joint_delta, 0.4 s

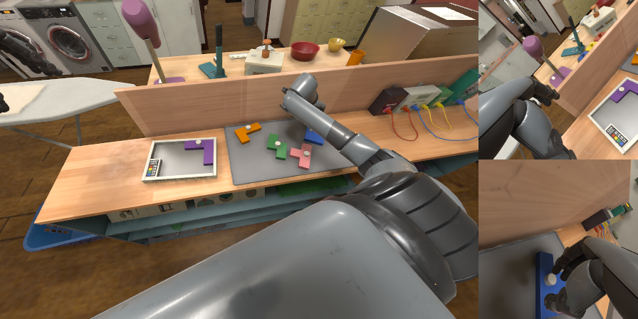R joints 10 56 -12 95 21 -104 85, 486 -554 86, -19 -2 -98, 15 -99 -1, 32, tips 17 23 123, 26 71 124, 6 71 124, -13 41 66. L joints 53 65 -10 115 82 -96 20, 552 222 423, 1 0 -100, -86 51 -1, 96, tips 17 13 122, 29 -106 123, 6 -107 125, -18 -107 121. Torso joints 678. Camera 114 -30 600, 50 -23 -83, -42 -91 0

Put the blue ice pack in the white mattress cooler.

R510499498423496518518499t500500500i500501500m500500500r500500499 L500500500500501499500500
